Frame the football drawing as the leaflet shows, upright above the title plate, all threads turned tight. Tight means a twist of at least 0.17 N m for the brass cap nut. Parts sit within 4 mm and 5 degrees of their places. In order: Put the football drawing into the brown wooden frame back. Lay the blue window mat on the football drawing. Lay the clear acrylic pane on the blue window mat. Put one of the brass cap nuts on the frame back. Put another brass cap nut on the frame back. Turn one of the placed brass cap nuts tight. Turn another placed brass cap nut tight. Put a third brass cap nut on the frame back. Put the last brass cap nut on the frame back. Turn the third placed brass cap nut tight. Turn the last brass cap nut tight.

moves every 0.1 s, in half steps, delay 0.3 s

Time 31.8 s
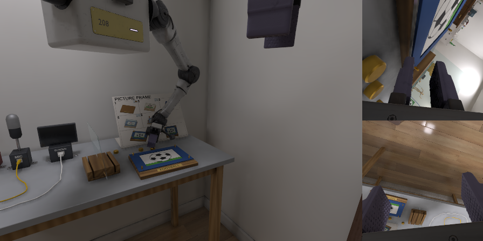C515 R529492312500600500447500415094e451455291 L462589473487545412525415453024e511502535

L485436486505474515500
L479446475504464524500e483490517
L476460470505458528500e475506509
L473466464507454529500e466516504
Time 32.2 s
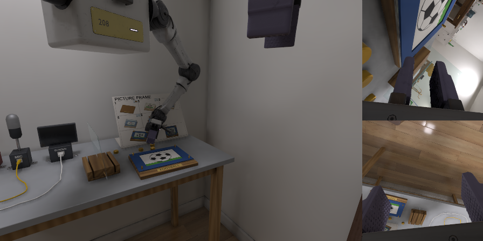C515 R530492312500600500447500415094e451455291 L462582473489546412528416453024e512497539

L469466463507452529500
L462464458507454529500
L456462449507454529500
L448458440507454529500
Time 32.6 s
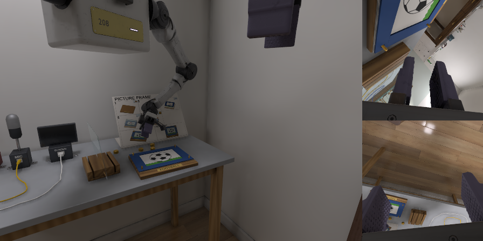C515 R530492312500600500447500415094e451455291 L457572467505550413555426461024e507497542

L441454436507454529500
L437452432507454529500e409556470
L436452430507454529500
L436452430507454529500
